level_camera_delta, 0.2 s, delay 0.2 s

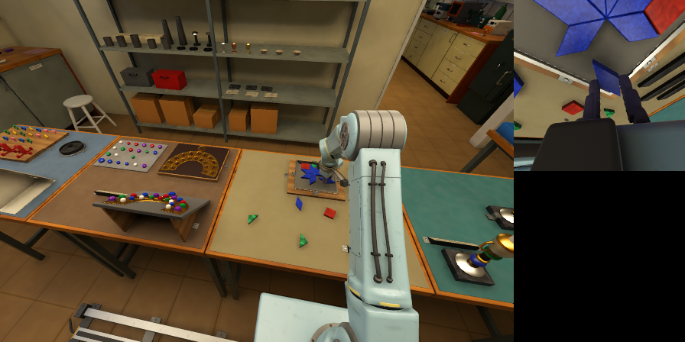R 297 640 585, 14 99 9, 76 -16 63, 27. Base. Camera 703, 0 71 71, 100 0 0

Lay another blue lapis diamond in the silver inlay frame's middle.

R497505535503509498473 B500500500
